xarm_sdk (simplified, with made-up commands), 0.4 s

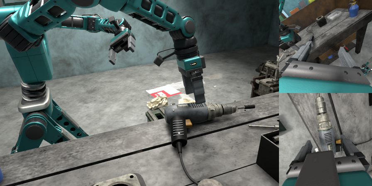R 535 -442 92, 13 -18 -97, -21 -97 15, 94. L 375 -159 175, -29 -89 -35, -73 44 -52, 87. Camera 188 -1016 416, 25 87 -43, 95 -31 -7
right.set_servo_cartesian([534.7, -441.7, 91.9, 171.1, -9.5, -10.8])
right.set_gripper_position(850)
left.set_servo_cartesian([374.7, -159.4, 175.4, -123.5, -51.0, -170.5])
left.set_gripper_position(787)

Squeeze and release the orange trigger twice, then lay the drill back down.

right.set_servo_cartesian([531.5, -448.1, 62.6, 170.9, -8.8, -11.3])
right.set_gripper_position(763)
left.set_servo_cartesian([374.6, -159.3, 175.4, -123.5, -51.0, -170.5])
